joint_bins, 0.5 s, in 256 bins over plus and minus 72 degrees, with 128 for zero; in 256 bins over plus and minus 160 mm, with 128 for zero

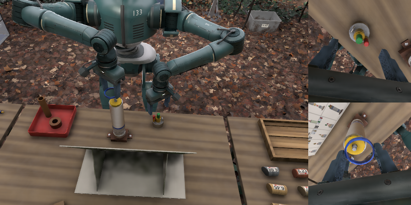R joints 116 15 -105 88 -64 84 106, 451 -17 1042, 0 1 -100, -61 -79 0, 53. L joints 98 46 -111 120 -92 75 -72, 377 166 875, -1 0 -100, 57 -82 -1, 78. Torso joints 367. Base. Camera 1058 124 1633, -69 2 -73, -1 100 4

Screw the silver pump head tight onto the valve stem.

127 127 128 128 127 125 129 113 127 128 127 128 127 128 128 180 128 128 128 128
